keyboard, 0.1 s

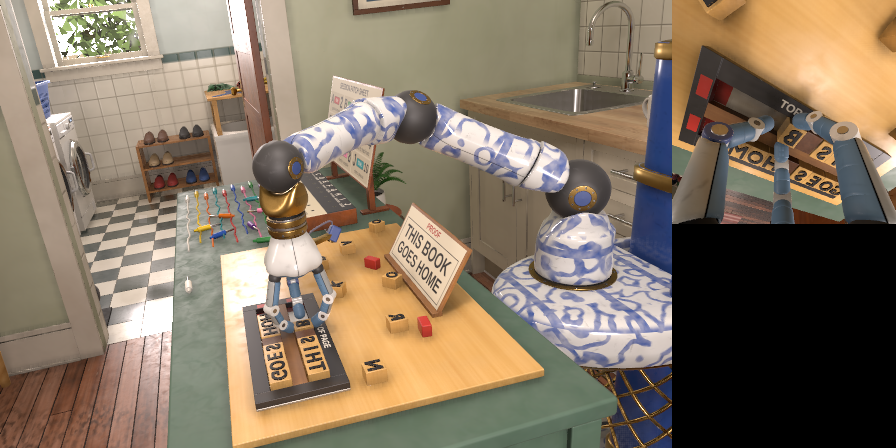R -102 439 763, 1 100 0, 24 0 -97, 29, tips 0 -22 145, 20 9 146, -22 9 146. Base. Camera 480, -4 35 94, 99 11 0

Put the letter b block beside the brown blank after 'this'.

> z8 thumb 0 -3 0 index 4 2 0 middle -4 2 0
